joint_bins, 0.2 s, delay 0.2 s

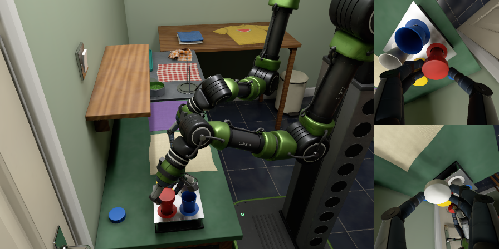R joints -44 8 105 -38 -84 -91, 499 101 151, 29 34 -89, -76 65 1, 45, tips 0 -30 145, 12 32 147, -12 31 147. L joints 6 4 109 -14 -74 -140, 559 271 129, 16 -18 -97, 74 67 -1, 45, tips 0 30 145, 12 -32 147, -12 -32 147. Torso joints 678. Base. Camera 563 869 800, -9 -81 -58, -99 12 -1

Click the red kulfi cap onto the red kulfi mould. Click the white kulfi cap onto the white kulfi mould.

128 128 128 128 128 128 61 128 128 128 128 128 128 128 128 128 128 128 127 128 129 128 60 128 129 128 128 127 128 128 127 128 128 128 128 128
